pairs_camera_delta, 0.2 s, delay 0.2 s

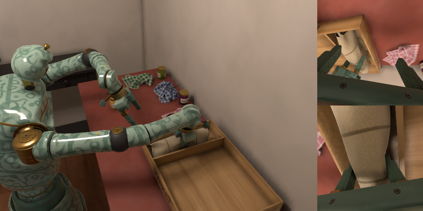R 101 161 1187, -11 58 81, 36 78 -51, 51. L -100 44 1162, 50 72 48, 8 -60 80, 110. Base. Camera 906, -1 -80 -60

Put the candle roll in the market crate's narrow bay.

R: position x=+1 y=+9 z=+9 rotation rx=-7.8 ry=+1.8 rz=-2.3 grip=-10 | L: position x=+0 y=+0 z=+0 | base forward=+0 left=+0 turn_left=+0.0
